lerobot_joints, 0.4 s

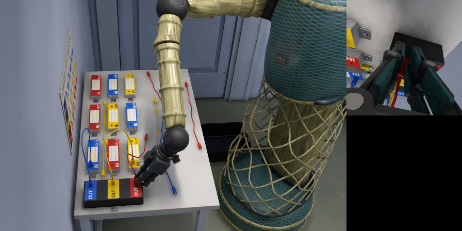R joints 104 6 50 80 81 62 -70, 896 42 65, 41 -24 -88, 51 86 0, 11. Torso joints 715. Camera 1385 810 1219, -46 -58 -68, -81 59 4
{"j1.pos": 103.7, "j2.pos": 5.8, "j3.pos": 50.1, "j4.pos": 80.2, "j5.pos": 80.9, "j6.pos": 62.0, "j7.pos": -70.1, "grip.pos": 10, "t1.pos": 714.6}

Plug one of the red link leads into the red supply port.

{"j1.pos": 103.7, "j2.pos": 5.8, "j3.pos": 50.1, "j4.pos": 80.2, "j5.pos": 80.8, "j6.pos": 61.9, "j7.pos": -70.0, "grip.pos": 23, "t1.pos": 714.6}
